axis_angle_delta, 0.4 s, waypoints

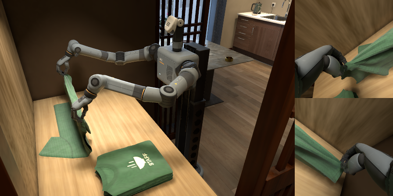R 736 -439 258, 0 0 -100, 100 -3 0, 0, tips 18 47 120, 25 60 124, 6 60 124, -13 55 121. L 748 186 257, 0 -1 -100, -100 2 0, 0, tips 18 -45 120, 25 -60 124, 6 -61 124, -13 -56 121. Base. Camera 870 1205 935, -38 -77 -50, -89 45 -1

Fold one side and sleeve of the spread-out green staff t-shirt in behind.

right position: 0.5 -0.1 0.4; rotation: -0.73 -0.68 -0.07 0.2; thumb: 0.3 2.0 -1.1; index: -0.2 -1.9 -0.8; middle: 0.0 -0.9 -0.4; ring: 0.0 0.0 0.0
left position: 0.4 0.2 0.4; rotation: 0.43 -0.81 0.41 0.2; thumb: 0.3 -2.1 -1.1; index: -0.1 1.7 -0.7; middle: 0.0 0.8 -0.3; ring: 0.0 -0.1 0.0
